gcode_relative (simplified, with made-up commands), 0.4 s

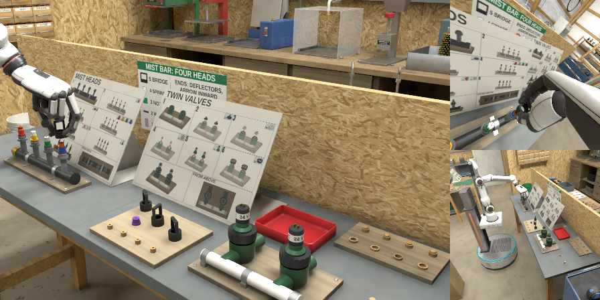R 537 64 170, 3 -1 -100, 76 -65 3, 20, tips 22 47 176, 34 88 178, 9 89 178, -15 61 79, -31 59 72. Base. Camera 95 -1225 581, 59 73 -35, 77 -63 0

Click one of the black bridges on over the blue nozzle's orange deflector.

G91 G1 X-0.1 Y3.8 Z-2.4 A0.0 B0.0 C0.0 S5.2
